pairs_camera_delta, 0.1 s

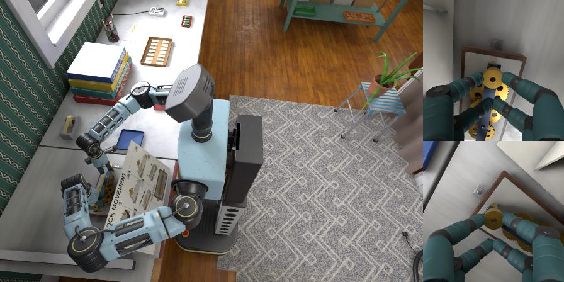R -512 127 1146, -6 53 85, 54 73 -42, 18, tips 18 -17 130, 19 17 131, -19 5 127, -19 -5 127. L -514 276 1053, -7 52 85, -99 4 -10, 18, tips 19 16 130, 19 -18 131, -19 -6 127, -19 5 126. Base. Camera 1166, 7 -53 -85

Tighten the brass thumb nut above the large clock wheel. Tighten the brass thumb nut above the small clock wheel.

R: position x=-4 y=-7 z=+3 rotation rx=-1.3 ry=+12.3 rz=+20.6 grip=-15 thumb thumb_x=+1 thumb_y=+19 thumb_z=-8 index index_x=-1 index_y=-32 index_z=-17 middle middle_x=+0 middle_y=-18 middle_z=-11 ring ring_x=+0 ring_y=+18 ring_z=-11 | L: position x=+8 y=+2 z=+0 rotation rx=-2.0 ry=+12.8 rz=+20.4 grip=-17 thumb thumb_x=+0 thumb_y=-17 thumb_z=-7 index index_x=-1 index_y=+28 index_z=-14 middle middle_x=+0 middle_y=+15 middle_z=-8 ring ring_x=+0 ring_y=-13 ring_z=-7 | base forward=+0 left=+0 turn_left=+0.0
